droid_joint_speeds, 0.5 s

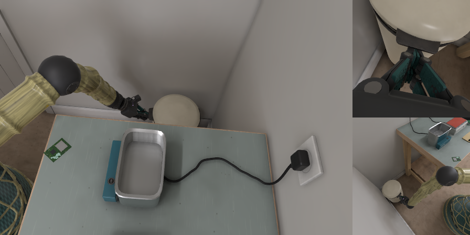R joints 103 -6 12 81 71 42 144, 907 -152 340, 55 -44 -71, -62 -79 1, 0. Torso joints 302. Camera 444 -720 1589, 40 32 -86, 74 -67 10

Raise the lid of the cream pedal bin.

[0.28, 0.08, -0.01, 0.16, -0.04, -0.13, -0.06, 1.00, 0.000]
